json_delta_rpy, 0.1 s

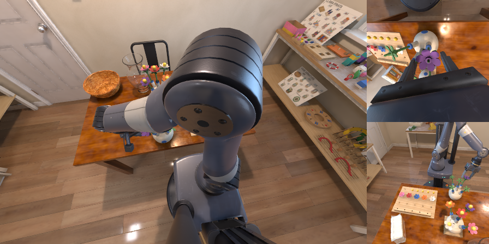R 284 284 228, 27 -25 -93, -27 91 -32, 64. Base. Head -8 60. Camera 7 146 745, 50 -7 -86, -13 -99 0

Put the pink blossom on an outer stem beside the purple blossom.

{"arm": {"position": {"x": -2.6, "y": 3.3, "z": 10.1}}}
